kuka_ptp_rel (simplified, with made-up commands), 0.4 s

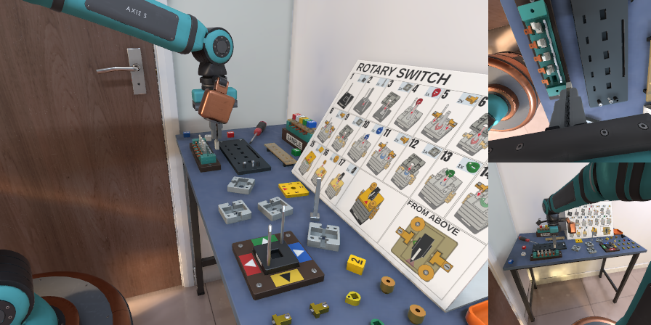R joints -26 -3 112 -1 70 109, 556 241 870, 1 -1 -100, 99 13 1, 4. Camera 487 -517 1119, 17 90 -40, 98 -19 0

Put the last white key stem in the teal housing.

PTP_REL {A1 -0.98, A2 -0.86, A3 1.17, A4 0.23, A5 -0.31, A6 1.49}
GRIP(0.0)
